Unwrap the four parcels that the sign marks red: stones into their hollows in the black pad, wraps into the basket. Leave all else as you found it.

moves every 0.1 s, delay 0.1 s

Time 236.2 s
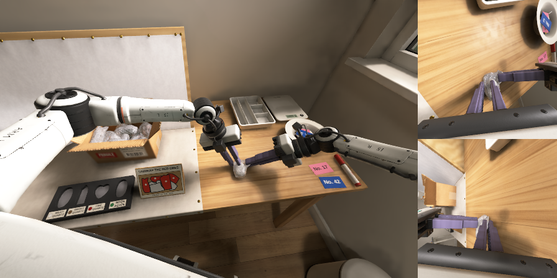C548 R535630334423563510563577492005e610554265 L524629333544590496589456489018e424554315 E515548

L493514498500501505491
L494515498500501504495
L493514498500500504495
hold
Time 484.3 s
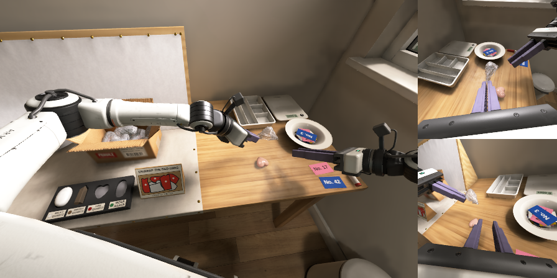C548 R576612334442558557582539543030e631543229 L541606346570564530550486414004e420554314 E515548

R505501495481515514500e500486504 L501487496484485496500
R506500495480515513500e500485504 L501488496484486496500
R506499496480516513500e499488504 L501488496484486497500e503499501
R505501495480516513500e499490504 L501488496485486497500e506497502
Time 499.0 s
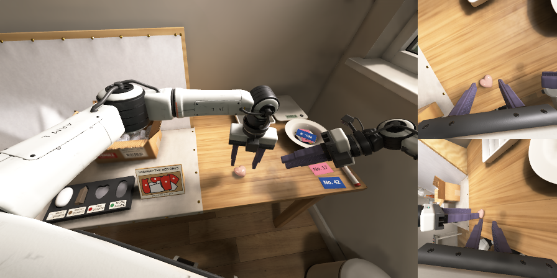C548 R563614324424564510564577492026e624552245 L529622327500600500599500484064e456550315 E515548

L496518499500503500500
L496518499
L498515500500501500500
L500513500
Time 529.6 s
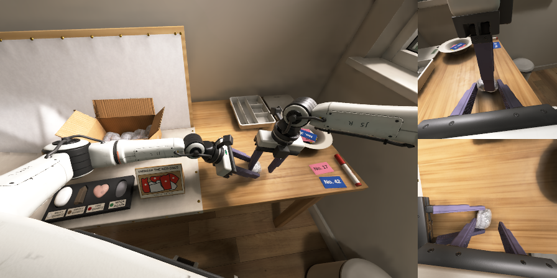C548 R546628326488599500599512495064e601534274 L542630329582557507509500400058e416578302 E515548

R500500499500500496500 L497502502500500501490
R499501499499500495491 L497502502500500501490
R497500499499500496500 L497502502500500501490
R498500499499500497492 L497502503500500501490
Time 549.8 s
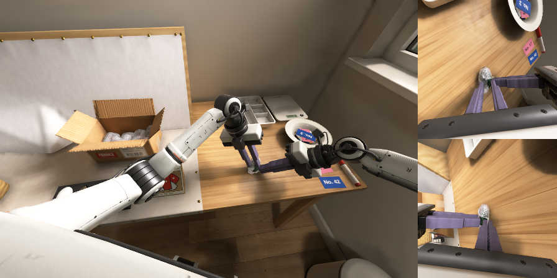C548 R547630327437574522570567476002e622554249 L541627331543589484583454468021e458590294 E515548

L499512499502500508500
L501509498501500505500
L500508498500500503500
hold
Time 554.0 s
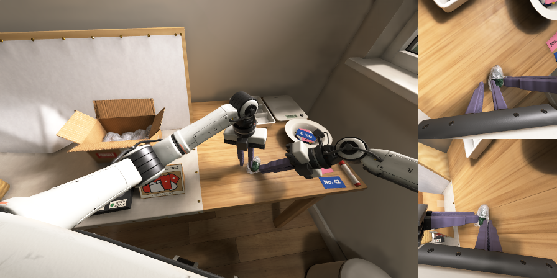C548 R548630327437574523570567476002e622554249 L535630333519598494591480464020e459582301 E515548

hold
hold
L496513501
hold
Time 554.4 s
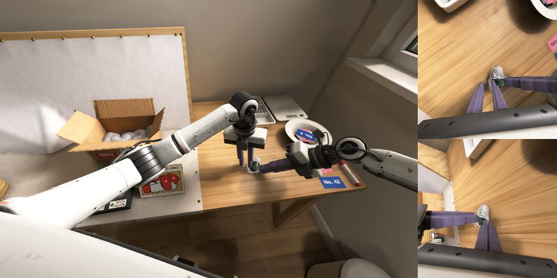C548 R548630327437574522570567476002e622554249 L534630333519598494591480464020e459582301 E515548

hold
hold
hold
hold
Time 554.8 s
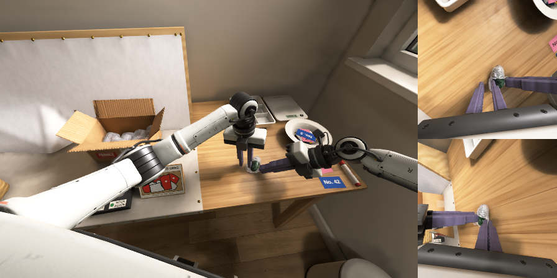C548 R548630327437574523570567476002e622554249 L534631333518598494592481465020e458582301 E515548

hold
hold
hold
hold
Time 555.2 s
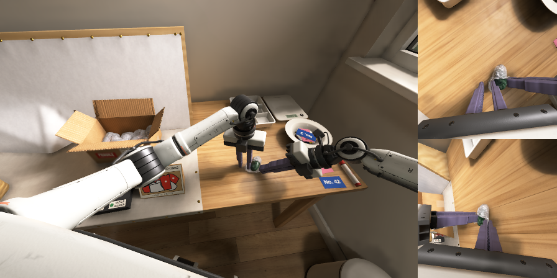C548 R548630327437574522570567476002e622554248 L533633333517598494592482465020e459583300 E515548

hold
hold
hold
hold
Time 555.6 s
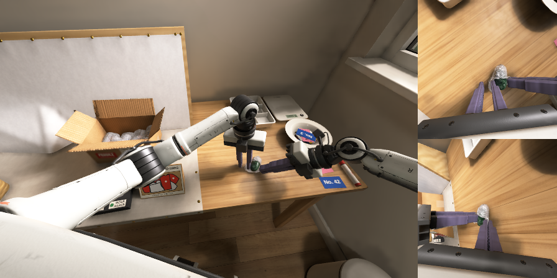C548 R548630327437574522570567476002e622554248 L533633333516598494592482465020e459583300 E515548

L499501500500500501480
hold
hold
hold
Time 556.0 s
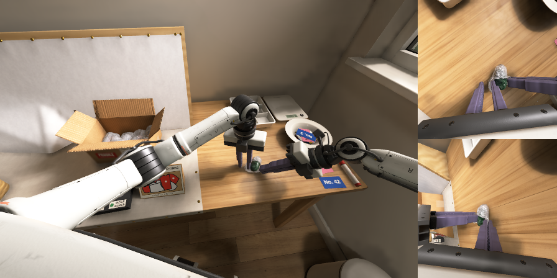C548 R548630327437574522570567476002e622554248 L533633333516599494592483465020e459582300 E515548

hold
hold
L499502501499500500500
L500502500499500499500
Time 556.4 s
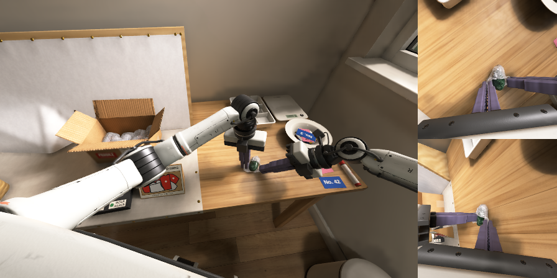C548 R548630327437574522570567476002e622554248 L534633333516598493592482465003e459582300 E515548

L502501500
L503501499499499498500
L504501499
L503501499499500498500
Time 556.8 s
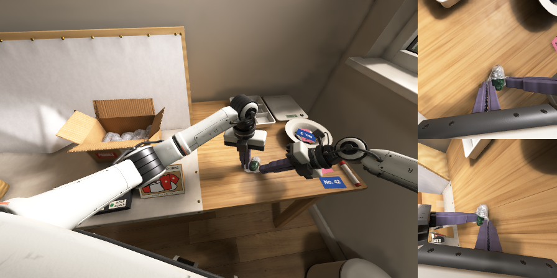C548 R548630327437574522570567476002e622554248 L534633332519598492592480465003e459583300 E515548

L503500499499500498500
hold
hold
hold
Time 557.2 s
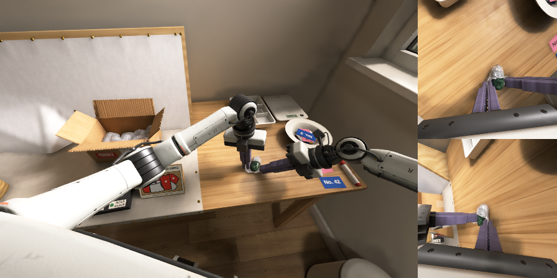C548 R548631327437574522570567476002e622554248 L535632332520598491591478466003e459583300 E515548

hold
hold
hold
hold
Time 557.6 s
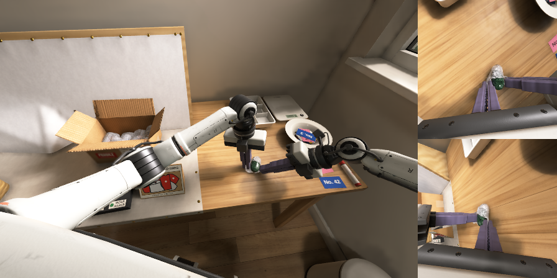C548 R548631327437574522570567476002e622554248 L535633332520598491591478466003e459583300 E515548

hold
R500500501506497499500 L499500500506497499500
R499499502512494498500 L497499500512493498500
R499499503514492498500 L496499500515492498500e479513495
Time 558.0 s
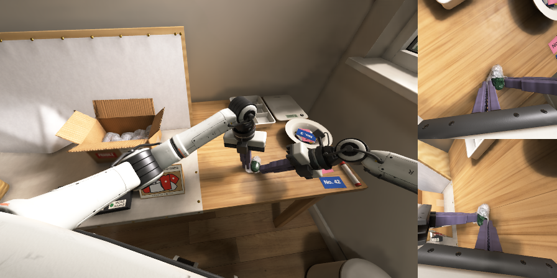C548 R548631327437574525572567482002e622554248 L535632332522598498592479467003e457584299 E515548

R499499503514492498500 L497499500514492498500e480507499
R499499503514492498500 L497499500514492498500
R499499503515492498500 L497498499514492498500e486504499
R499499503514492498500 L497498499514492498500e487499502
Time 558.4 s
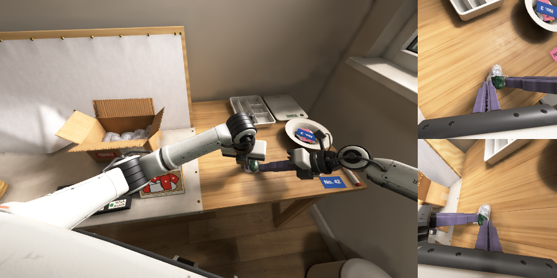C548 R547630328435569532574567506002e623557244 L534632332523594523595483475003e449589298 E515548

R499499503514493498500 L497498500514492498500e490497504
R499499503514493498500 L497499500513492498500e493496504
R499499503514492498500 L497499500513492498500e496496504
R498499503514492498500 L498498499514492498500e500494504
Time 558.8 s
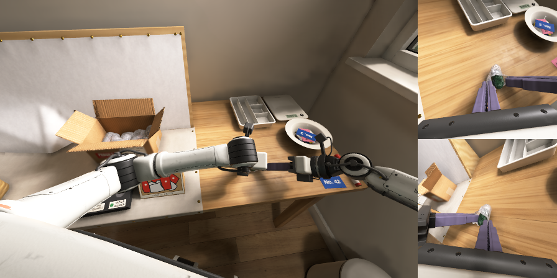C548 R547629329433563539574561529002e624560241 L532631331522586545597484483003e444588299 E515548

R499499503515492498500 L498498499514492498500e504481515
R499499503515492498500 L498498499514492498500e510465525
R499499503514492497500 L497499499513492498500e519459524
R499499504514493497500 L496499499513491498500e527462517
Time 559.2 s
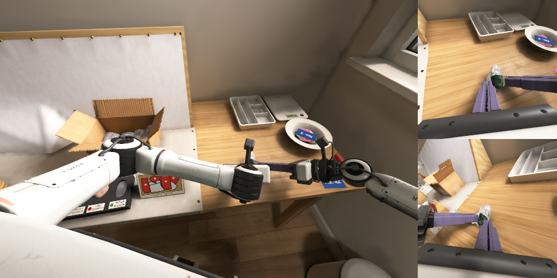C548 R546629331430556543571550550002e623565237 L531630331518573566598484491003e446579305 E515548

R499499503514493498500 L495499500512492498500e529470509
R499499502509495499500 L497500500508495499500e519484503
hold
L499500500
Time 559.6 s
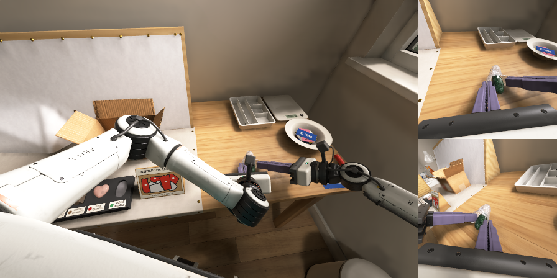C548 R545629332427551546567539563002e622570235 L530630331514562577598482497003e456567310 E515548

hold
hold
R500500505 L499500505e500495502
R498502512500500500520 L498499511e499491504
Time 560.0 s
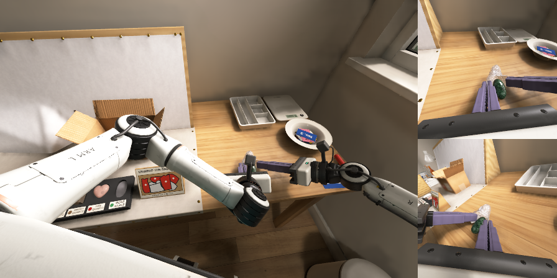C548 R545629332427551546567539563002e622570235 L530630331514562577598482497003e456567310 E515548

R498500513 L498497512e498489505
R499496510 L498495510e499487505
R499494508 L499494508e500486505
R498494508 L500494508e501487504
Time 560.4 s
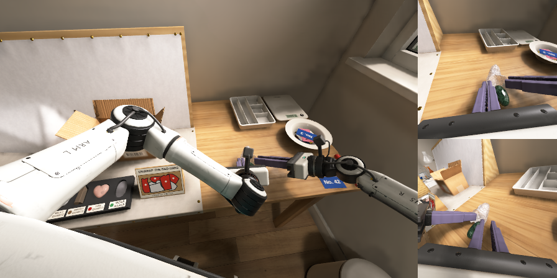C548 R545628337427551546567539563022e620571239 L529628336513562577598483497003e455562312 E515548

R499495506 L500495506e501489503
R501496502 L499495503499500500500e501488503
R507493496 L497491501495500500500e497482505
R514490492499501500508 L495486500491499499500e488479507
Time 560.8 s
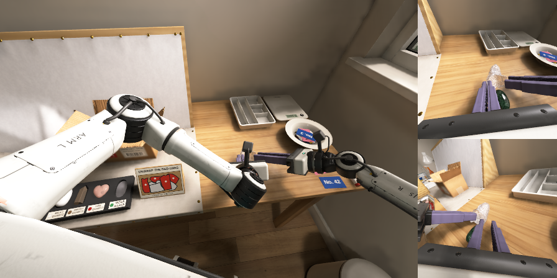C548 R545625339427551546567539563022e620570241 L529625338514563576598482497003e455556314 E515548

R517490492494501500500 L494482499487499498500
R517491494488502501500 L493479499485500498500
R517493495484503501500 L494477498484500498500
R517494495482503501500 L495477497484500498500
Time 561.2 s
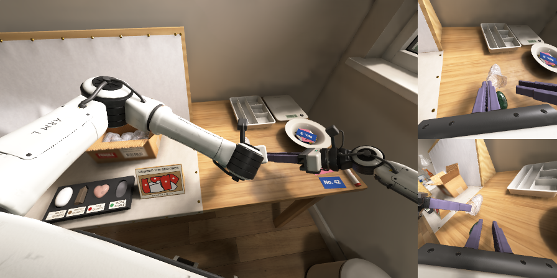C548 R552621336428556541568547556030e623565239 L526617338515577562598479502003e448548317 E515548

R517494495482502501500 L496480496486500498500
R516494496483502500500 L496484497488500498500
R516494496483503500500 L498490499
R516494496482503501500 L500497500498500500500
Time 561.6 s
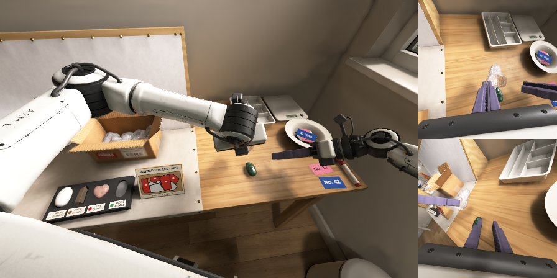C548 R560619334429565528570560538030e623559243 L524609337518587546597477506003e439542318 E515548

R516494496482503501500
R516493496483503500500
R516493495483503500500
R516493495483503500500
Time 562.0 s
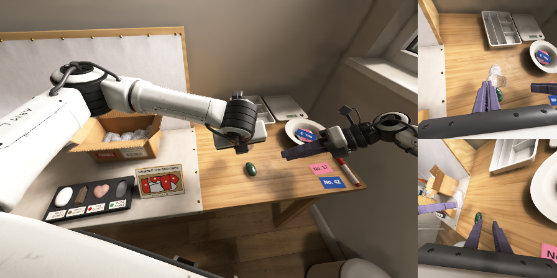C548 R567616332429570513571569517030e621555249 L524608336518587545597478506003e439542318 E515548

R513494496485502501500
R511494497488502501500
R507497498493501500500
hold
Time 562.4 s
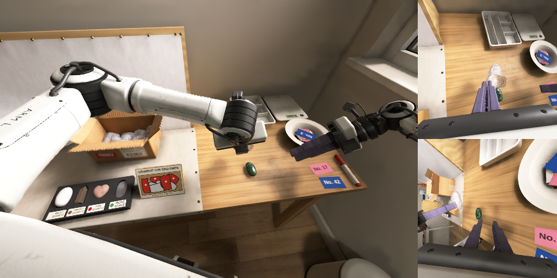C548 R573613330429570501570571500030e618552255 L524609336518587545597478506003e439542318 E515548

hold
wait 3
R500501500
hold
hold
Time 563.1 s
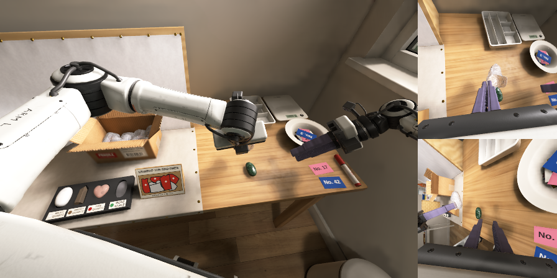C548 R573613330429570500570571500030e617552256 L524609336518587545597478506003e439542318 E515548

hold
L492486499500497500500
L484471498499495500500e491482501
Re500500501 L479462498498493501500e487476500
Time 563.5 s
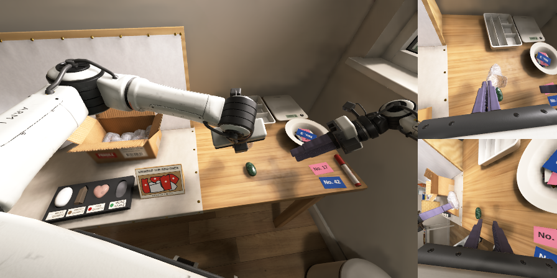C548 R573613330429570500570571500030e617552256 L522604336516587546597477508003e438541318 E515548

L475458497498492502500e485477499
L467459496498491502500e479476497
L458463496498491502500
L447469495498491501500
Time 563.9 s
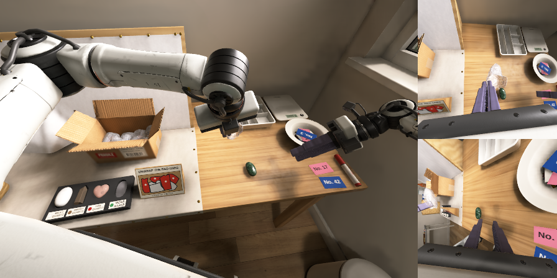C548 R573613330429570500570571500030e617552256 L509586334510589545596479520003e430530317 E515548

L438476494497490502500
L433481494497490502500
L432484494497490502500
L431487494498490502500
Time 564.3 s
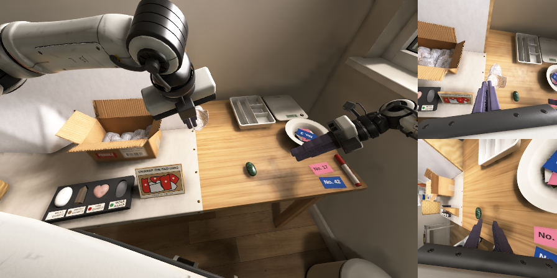C548 R573613330429570500570571500030e617552256 L482576331503590543592481534003e410526311 E515548

L430489494498491502500
L430491494497491502500e448503458
L430493493497490502500
L429495493498490503500
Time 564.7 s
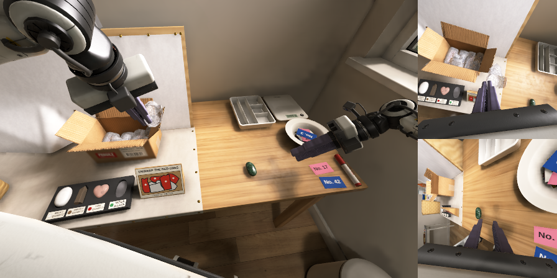C548 R573613330429570500570571500030e617552256 L452571329496592540587484547003e385527295 E515548

L429497493498491503500
L429499493498491502500
L430500492498491502500
L430500492498491502500
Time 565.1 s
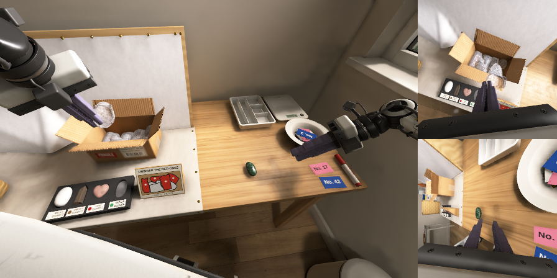C548 R573613330429570500570571500030e617552256 L421570325488593536580487559003e368533271 E515548

L430500492498490502500
L430500491498490502500e493513455
L430501490498491502500
L431501488498491502500e498502460
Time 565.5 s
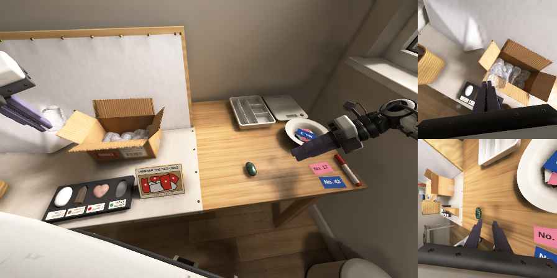C548 R573613330429570500570571500030e617552256 L390570321482593531571491569003e362539248 E515548

L432501485498491502500e500490460
L433499483498492502500e502488463
L433499481499492502500
L434500478499492502500
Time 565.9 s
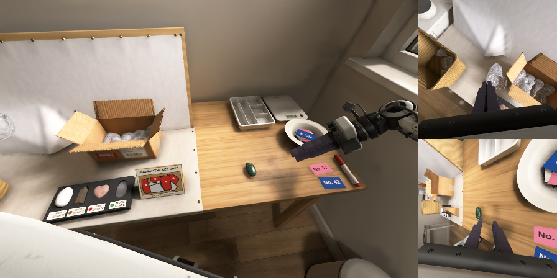C548 R573614330429570500570571500030e617553256 L360571313478594525562494578003e362538231 E515548

L434500476499493502500
L436500474499494502500e503501485
L437500472499494502500e502502489
L437500471498494502500e501500493
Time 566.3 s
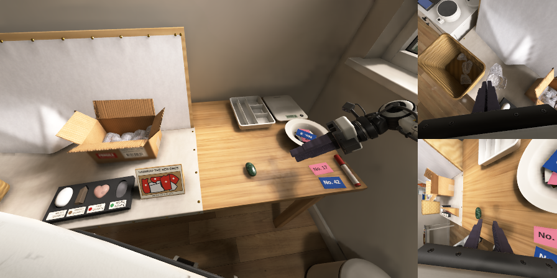C548 R573613330429570500570571500030e617552256 L332570302474594521554496584003e364537221 E515548

L439500471498494502500
L446500474499494502500
L455500479499495502500
L474500489
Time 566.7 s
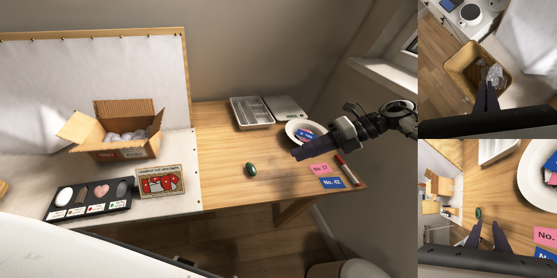C548 R573613330429570500570571500030e617552256 L307571289471594517547499588003e365536219 E515548

L492500498
L500499502500499501500
hold
hold
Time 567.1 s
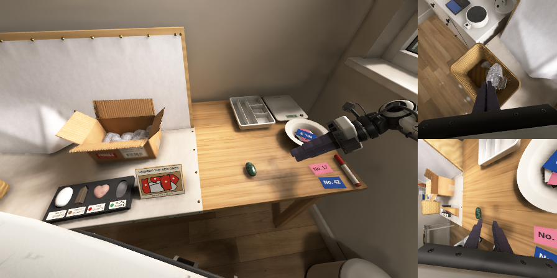C548 R573613330429570500570571500030e617552256 L303570287470594516545500589003e364535220 E515548

hold
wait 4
L496511500
L492522498
L488528496e500510497
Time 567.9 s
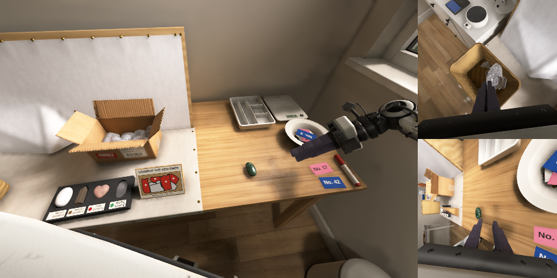C548 R573613330429570500570571500030e617552256 L302572287470594516545500589003e364535220 E515548

Re500502500 L487532496e501512498
L486534496e501510498
L486533496e501509499
L486533496
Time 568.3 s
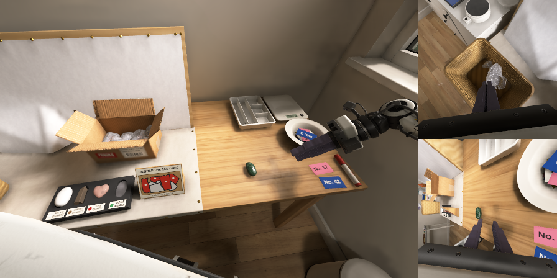C548 R573613330429570500570571500030e617552256 L297586285470594516545500589003e365539219 E515548

L487533497
L488529497
L491523497500500501537
L495513498
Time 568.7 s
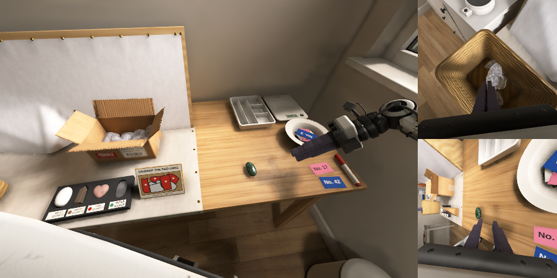C548 R573613330429570500570571500030e617552256 L291600284470594516545500589003e364542221 E515548

L498504499500500500500
hold
hold
hold
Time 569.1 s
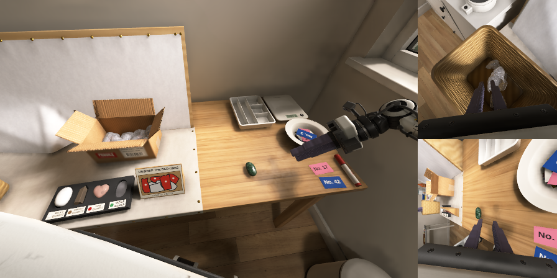C548 R573613330429570500570571500030e617552256 L289604283470594516546500589030e364543221 E515548

hold
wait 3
L501498500
L505489501
L510477502e501496495
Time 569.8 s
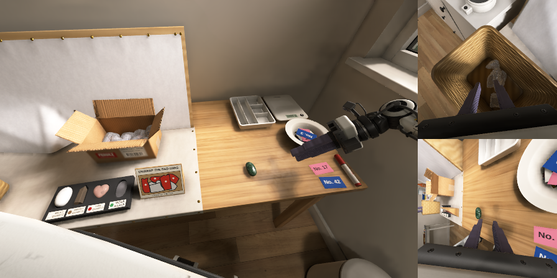C548 R573613330429570500570571500030e617552256 L290603283470594516546500589040e364543221 E515548

Re500496501 L514467503e500495495
L515463504e501491496
L516462504e500489498
L516463504e499491501
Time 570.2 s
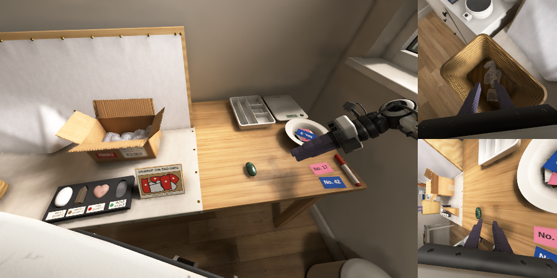C548 R573613330429570500570571500030e617551256 L295590285469594516545500589040e365540219 E515548

L514466504
L512473503
L507485502
hold
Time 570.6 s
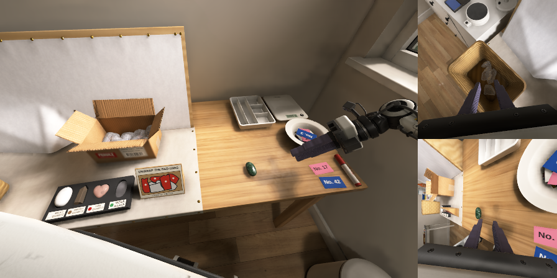C548 R573613330429570500570571500030e617551256 L301575286469594516545500589040e365536219 E515548

hold
hold
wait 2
L500500499
hold
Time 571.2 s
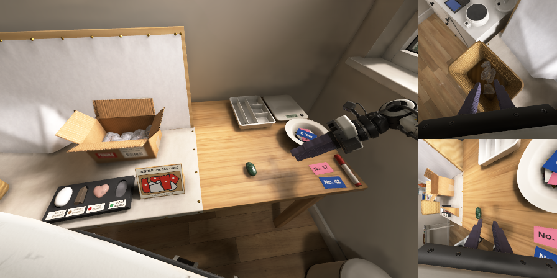C548 R573613330429570500570571500030e617551256 L302574286470594516545500589040e365536219 E515548

L499500499
hold
L500500500
hold
L512500503500501500516
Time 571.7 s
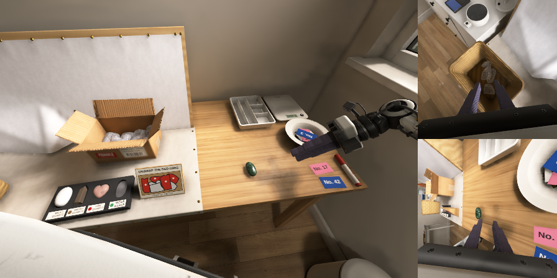C548 R573613330429570500570571500030e617551256 L302574286470594516545500589040e365536219 E515548

L532499510499504499500
L551499516498506499500e501504494
L564499519497507498500e501505497
L570499520498508498500e501497498
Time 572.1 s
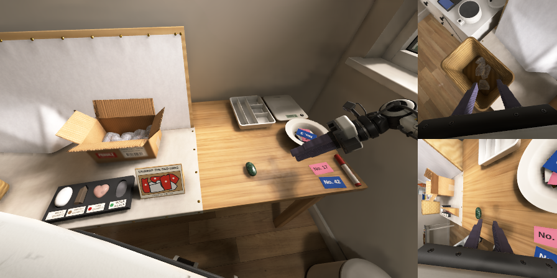C548 R573613330429570500570571500030e617551256 L314574290471594516550501587056e365537217 E515548

L572499520498508498500e499490504
L573500520497508497500e498483509
L574502519497509497500e497483514
L574504517497509497500e496487520
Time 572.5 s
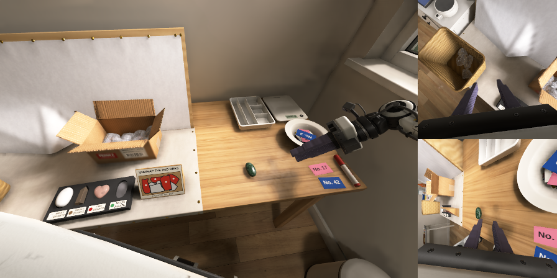C548 R573613330429570500570571500030e617552256 L345574300474595516560503580056e365533218 E515548

L574504516497509496500e495488528
L575505514497510496500
L575507513497510497500
L575508511497510497500
